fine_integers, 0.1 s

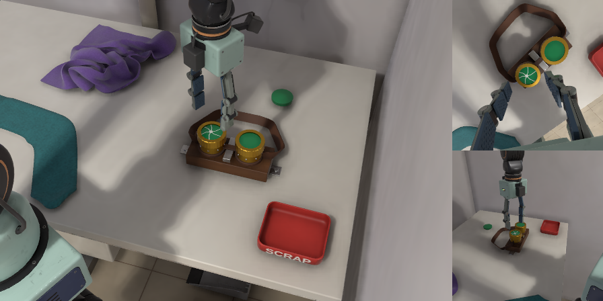R 473 -1 138, -1 0 -100, -9 -100 0, 66. Base. Camera -31 -460 816, 50 42 -76, 65 -76 1
47284,-57,13824,-31363,1367,140,6619,0,0,0

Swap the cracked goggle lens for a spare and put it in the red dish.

47186,-76,12524,-31362,1344,138,6620,-19,-1,0
